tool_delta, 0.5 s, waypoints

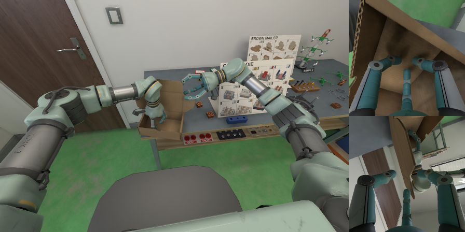R 52 359 475, -91 39 -13, -19 -68 -71, 54, tips 0 -35 146, 30 17 146, -31 18 146. L -98 536 427, -1 100 3, -77 -2 64, 28, tips 0 22 146, 19 -11 147, -19 -11 147. Base. Head -8 48. Camera 561, 0 75 67, 100 0 0

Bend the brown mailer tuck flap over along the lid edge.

R494500515501501500499t500500500i500500500m501499500 L500500520500500500500t500501500i500500500m500499500 B500500500
